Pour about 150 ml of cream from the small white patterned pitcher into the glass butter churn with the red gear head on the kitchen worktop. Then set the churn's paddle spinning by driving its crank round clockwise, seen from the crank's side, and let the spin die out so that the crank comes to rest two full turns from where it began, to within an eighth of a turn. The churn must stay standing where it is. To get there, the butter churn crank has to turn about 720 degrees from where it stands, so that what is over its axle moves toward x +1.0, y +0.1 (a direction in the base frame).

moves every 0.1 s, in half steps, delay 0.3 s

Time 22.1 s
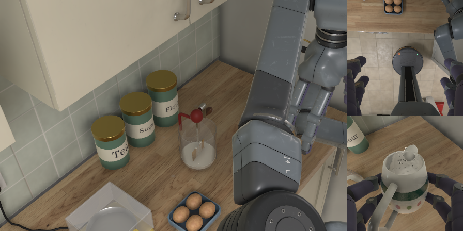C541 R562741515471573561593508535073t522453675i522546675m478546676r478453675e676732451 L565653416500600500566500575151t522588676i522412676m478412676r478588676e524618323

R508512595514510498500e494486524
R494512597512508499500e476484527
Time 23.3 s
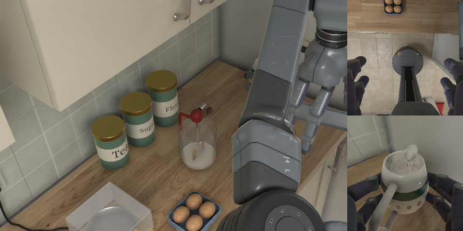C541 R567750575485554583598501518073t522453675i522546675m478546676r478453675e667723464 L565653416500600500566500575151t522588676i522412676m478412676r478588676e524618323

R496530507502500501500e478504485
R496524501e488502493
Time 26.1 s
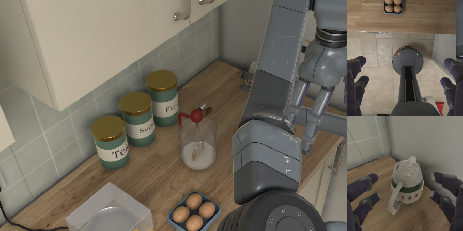C541 R564746575484547587598498520106t522437675i522562675m478563676r478438676e664724460 L566653416500600500566500575151t522588676i522412676m478412676r478588676e524618323

R421428508535460483500
R423428499535462483500
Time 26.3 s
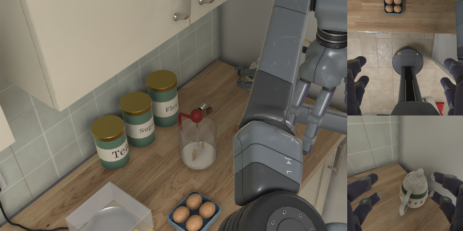C541 R558737573477541588595491529106t522437675i522562675m478563676r478438676e666724462 L566653415500600500566500575151t522588676i522412676m478412676r478588676e524618323

R428430492536462480500e501470535
R428432486536462480500e503468536
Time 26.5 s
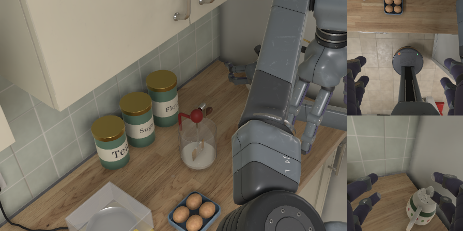C541 R551731574469534589591483538106t522437675i522562675m478563676r478438676e665721465 L565653416500600500566500575151t522588676i522412676m478412676r478588676e524618323

R430438485536464480500e500468533
R433442480538464480500e497470528
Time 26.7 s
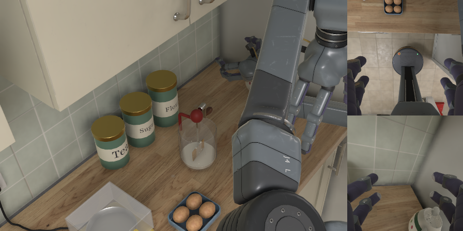C541 R540721574456523587581468549106t522437675i522562675m478563676r478438676e664718469 L565653416500600500566500575151t522588676i522412676m478412676r478588676e524618323

R436446475538464480500e498470525
R438448468538466480500e496470526
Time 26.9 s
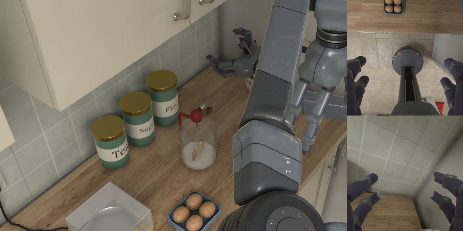C541 R532713572446515583571455554106t522437675i522562675m478563676r478438676e664715473 L566653416500600500566500575151t522588676i522412676m478412676r478588676e524618323

R442450466538468480500
R445456463540466479500
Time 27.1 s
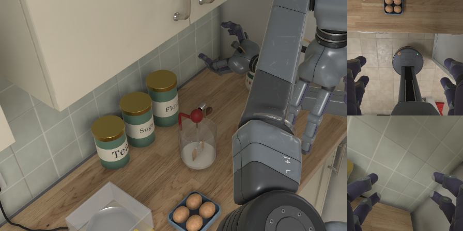C541 R524707570437508577560441555106t522437675i522562675m478563676r478438676e663711476 L565653416500600500566500575151t522588676i522412676m478412676r478588676e524618323

R451462461540466479500
R454468458540468477500
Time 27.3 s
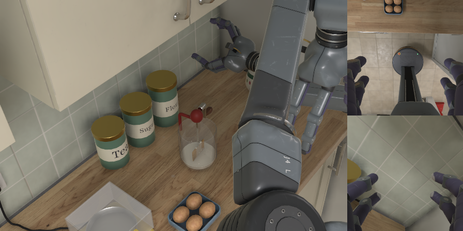C541 R517701566428503570548429552106t522437675i522562675m478563676r478438676e663708478 L565653416500600500566500575151t522588676i522412676m478412676r478588676e524618323

R455472456540468477500
R459476455540468479500
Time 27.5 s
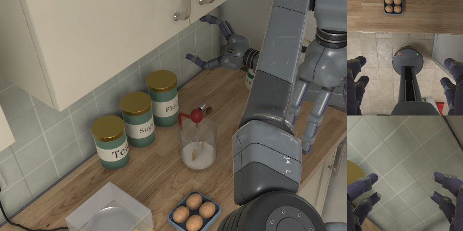C541 R511697561420499561536418545106t522437675i522562675m478563676r478438676e661706480 L565653416500600500566500575151t522588676i522412676m478412676r478588676e524618323

R468486455540470479500
R472490456542470479500
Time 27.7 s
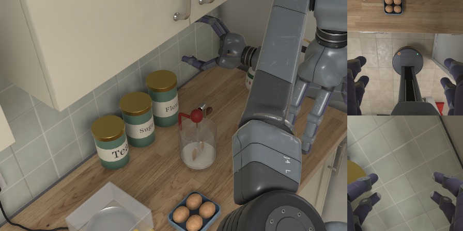C541 R506693556414497551524409535106t522437675i522562675m478563676r478438676e660704481 L565653416500600500566500575151t522588676i522412676m478412676r478588676e524618323

R476490457543470481500
R481498457541470481500
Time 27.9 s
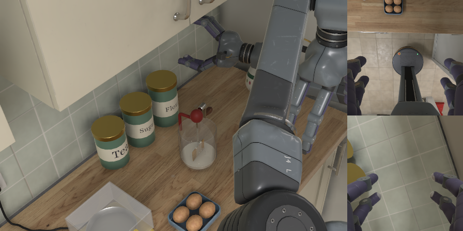C541 R501691551408498540513404523106t522437675i522562675m478563676r478438676e656707477 L566653416500600500566500575151t522588676i522412676m478412676r478588676e524618323

R486502460538470480500
R489506459540470479500
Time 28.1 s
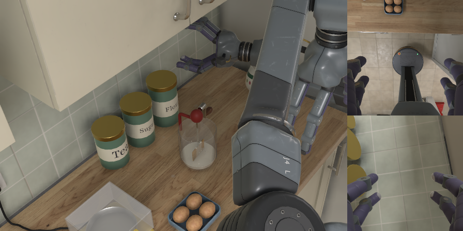C541 R498690546404500529503400507106t522437675i522562675m478563676r478438676e653708475 L565653416500600500566500575151t522588676i522412676m478412676r478588676e524618323

R494510462540470479500
R501514463538468480500
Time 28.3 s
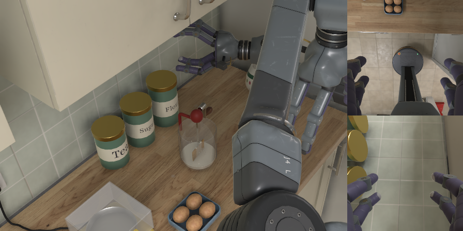C541 R496690540402503518495400492106t522437675i522562675m478563676r478438676e651707475 L565653416500600500566500575151t522588676i522412676m478412676r478588676e524618323

R506516467538468480500
R513522472538468480500
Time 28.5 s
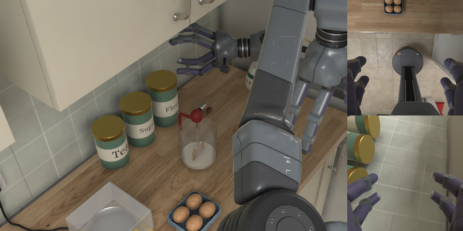C541 R495692536401509508489404475106t522437675i522562675m478563676r478438676e651704477 L565653416500600500566500575151t522588676i522412676m478412676r478588676e524618323

R518524475538466480500
R525526477538466478500
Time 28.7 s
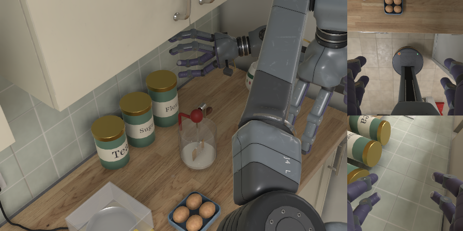C541 R495694531401516498486409460106t522437675i522562675m478563676r478438676e650701479 L565653416500600500566500575151t522588676i522412676m478412676r478588676e524618323

R530526480536466478500
R538528486534464479500
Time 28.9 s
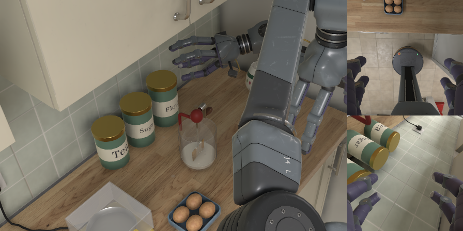C541 R497697528404524489486418445106t522437675i522562675m478563676r478438676e650698481 L565653416500600500566500575151t522588676i522412676m478412676r478588676e524618323

R543528489532464479500
R542526493528468480500
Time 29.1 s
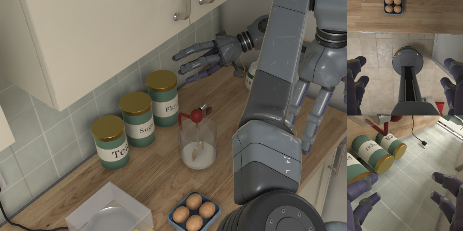C541 R500700525408534481487428432106t522437675i522562675m478563676r478438676e650695483 L565653416500600500566500575151t522588676i522412676m478412676r478588676e524618323

R533522493523474484500
R520512497514486490500
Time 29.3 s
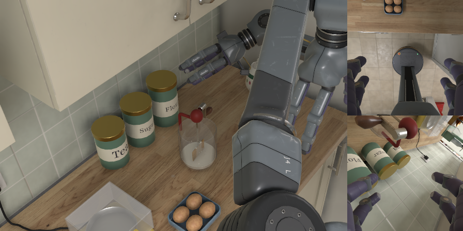C541 R504703523414544474492438422106t522437675i522562675m478563676r478438676e650691485 L565653416500600500566500575151t522588676i522412676m478412676r478588676e524618323

R506502498
hold
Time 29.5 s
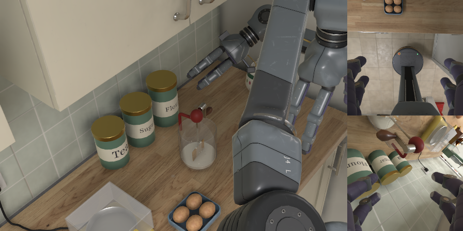C541 R508706523419550470496445416106t522437675i522562675m478563676r478438676e651688487 L565653416500600500566500575151t522588676i522412676m478412676r478588676e524618323

hold
hold
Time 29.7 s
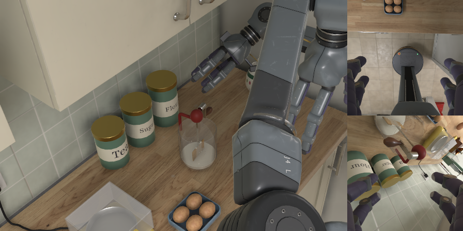C541 R511708522423556469500451413106t522437675i522562675m478563676r478438676e651686488 L565653416500600500566500575151t522588676i522412676m478412676r478588676e524618323

hold
Rt500506503i500498502m500497501r500502502
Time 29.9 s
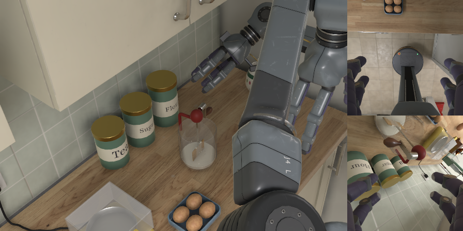C541 R511708522423556469500451413106t522437675i522562675m478563676r478438676e651686488 L565653416500600500566500575151t522588676i522412676m478412676r478588676e524618323

Rt500531508i500486507m500480505r500514507
Rt500560506i500472510m500467510r500533510
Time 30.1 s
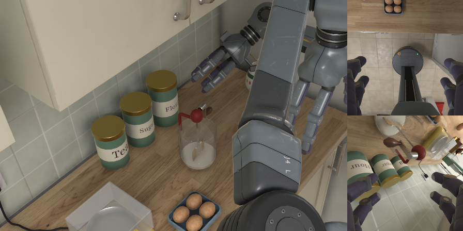C541 R511708522423556469500451413106t522437675i522562675m478563676r478438676e651686488 L565653416500600500566500575151t522588676i522412676m478412676r478588676e524618323

Rt500581492i500456509m500459509r500542509
Rt500578474i500462505m500464505r500535504
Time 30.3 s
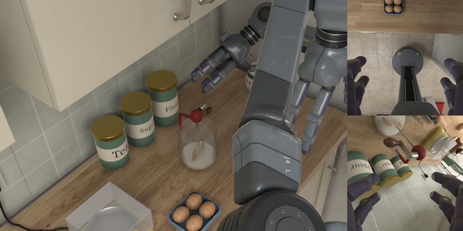C541 R511708522423556469499451413101t522441678i522562677m478561677r478438677e651686488 L565653416500600500566500575151t522588676i522412676m478412676r478588676e524618323

Rt500552474r500521501
Rm500487499r500507500
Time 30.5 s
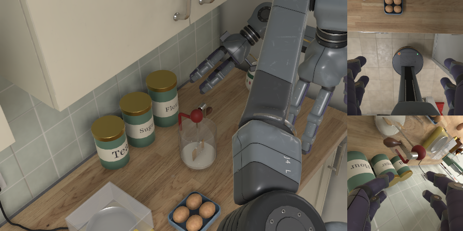C541 R511708522423556469499451413044t522482684i522545684m478542684r478457685e651686488 L565653416500600500566500575151t522588676i522412676m478412676r478588676e524618323

Rt498522484i500485499m500493498r500503499
Rt495507494i500471489m500487489r500511491
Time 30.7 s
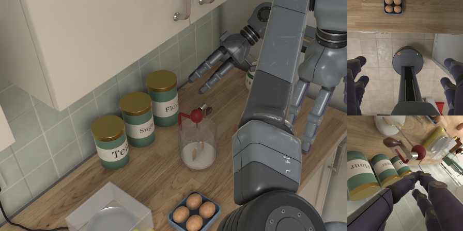C541 R510708522423556469499451413000t522523675i522534689m478520688r478479687e651686488 L565653416500600500566500575151t522588676i522412676m478412676r478588676e524618323

Rt486491499i500470469m500495471r500514471
Rt482476502i500477449m500505453r500505451
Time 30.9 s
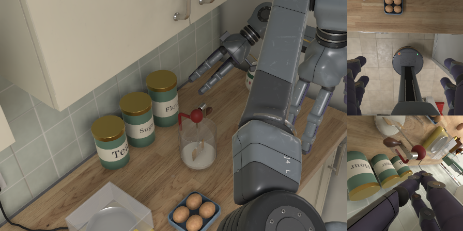C541 R511708522423556469499451413000t522526674i522538689m478512687r478482688e651686488 L565653416500600500566500575151t522588676i522412676m478412676r478588676e524618323

Rt485476502i500483449m500507457r500497452
Rt494488500m500505474r500495472
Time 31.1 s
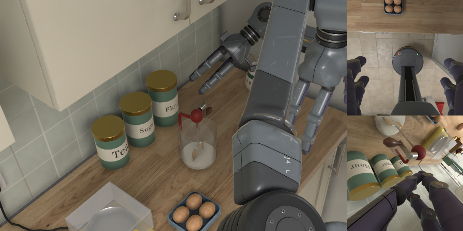C541 R511708522423556469499451413000t520524674i522533687m478504681r478489683e651686488 L565653416500600500566500575151t522588676i522412676m478412676r478588676e524618323

Rt496493499i500505492m500501488
Rt497497500i500502496m500503496r500497496
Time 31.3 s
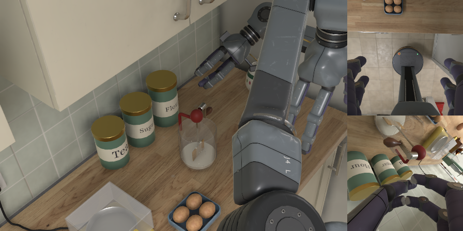C541 R511708522423556469499451413000t506509675i522513654m478508650r478493651e651686488 L565653416500600500566500575151t522588676i522412676m478412676r478588676e524618323

Rm500502497r500498496
R496514501t500501500
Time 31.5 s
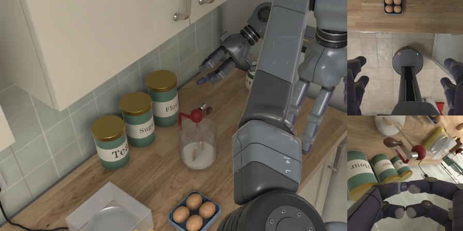C541 R511708522423556469499451413000t503502675i522514634m478511634r478489634e651686488 L565653416500600500566500575151t522588676i522412676m478412676r478588676e524618323

R487538507i500499498m500501499
R486560508t500501500
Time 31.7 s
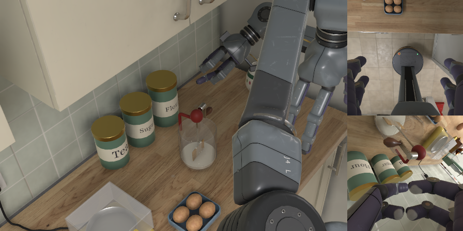C541 R511708522423556469499451413000t500498675i522515633m478512631r478487632e651686488 L565653416500600500566500575151t522588676i522412676m478412676r478588676e524618323

R487568505t500500501
R498570501i500499499
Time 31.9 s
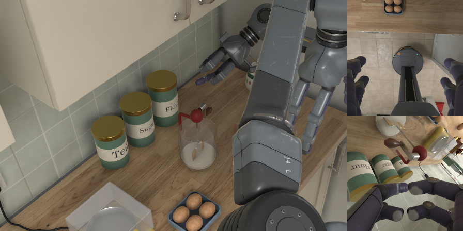C541 R510709522423556469499451413000t500499675i522515631m478513630r478487630e650686487 L565653416500600500566500575151t522588676i522412676m478412676r478588676e524618323

R511566493500500500500
R522556488i500499500
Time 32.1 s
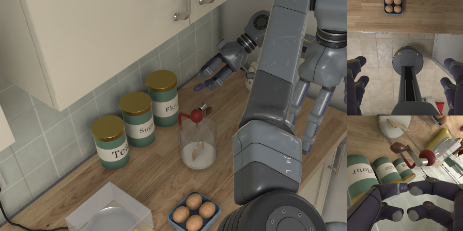C541 R508717523423556468500450413000t500500675i522514630m478513630r478487630e647687486 L565653416500600500566500575151t522588676i522412676m478412676r478588676e524618323

R529540484e534536495
R532524481
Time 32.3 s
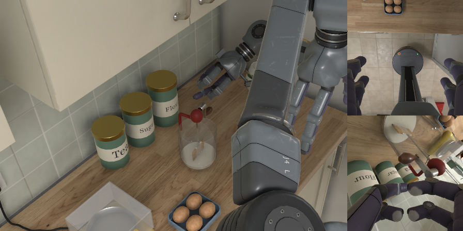C541 R508725523423556468500450413000t500500676i522514630m478513630r478487630e646689484 L565653416500600500566500575151t522588676i522412676m478412676r478588676e524618323

R533514477
R537508476
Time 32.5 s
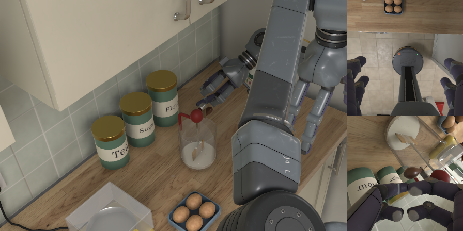C541 R511731522423556468500450413000t500500676i522513630m478513630r478487630e649693483 L565653416500600500566500575151t522588676i522412676m478412676r478588676e524618323

R544500470t500501500
R550480469
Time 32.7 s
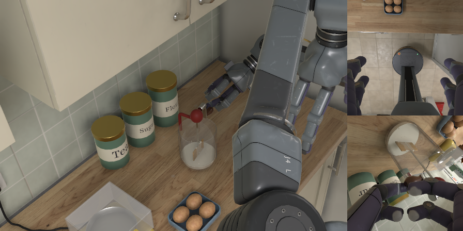C541 R515733520423556469499451413000t500499676i522513630m478513630r478487630e653697483 L565653416500600500566500575151t522588676i522412676m478412676r478588676e524618323

R552454468
R539432475t500502500
